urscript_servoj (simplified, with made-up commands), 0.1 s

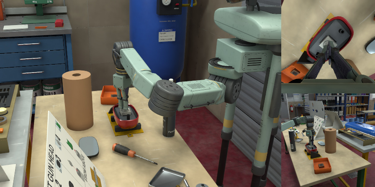R joints -39 99 74 119 74 99 142, 601 -153 99, 0 0 -100, 71 71 0, 1. Torso joints 621. Base. Camera 805 1086 690, -20 -90 -39, -98 21 1
servoj([-0.6726, 1.7255, 1.2931, 2.0766, 1.2967, 1.7322, 2.4773])
rq_move(253)
set_torso([0.621])
set_base([0.000, 0.000, 0.0000])

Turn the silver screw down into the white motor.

servoj([-0.6657, 1.7057, 1.2853, 2.0790, 1.3091, 1.7481, 2.6459])
